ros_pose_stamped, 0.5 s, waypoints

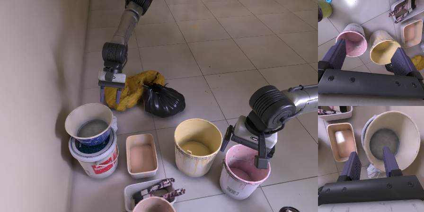R 499 -96 364, 44 39 -81, 87 -40 28, 47. L 298 361 419, 13 -3 -99, 53 -84 10, 94. Base. Camera 681 520 953, -39 -58 -71, -83 55 0
right_pose: {position: {x: 0.4993, y: -0.0963, z: 0.3640}, orientation: {x: -0.777, y: -0.547, z: -0.307, w: 0.037}}
right_gripper: {position: 0.0471}
left_pose: {position: {x: 0.2979, y: 0.3609, z: 0.4193}, orientation: {x: 0.957, y: 0.280, z: 0.061, w: 0.032}}
left_gripper: {position: 0.0940}
base: {forward: 0.0000, left: 0.0000, turn_left: 0.000}

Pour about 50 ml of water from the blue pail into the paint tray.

right_pose: {position: {x: 0.5062, y: -0.0877, z: 0.3134}, orientation: {x: -0.777, y: -0.546, z: -0.311, w: 0.039}}
right_gripper: {position: 0.0361}
left_pose: {position: {x: 0.2979, y: 0.3611, z: 0.4194}, orientation: {x: 0.957, y: 0.280, z: 0.061, w: 0.032}}
base: {forward: 0.0001, left: -0.0001, turn_left: 0.000}
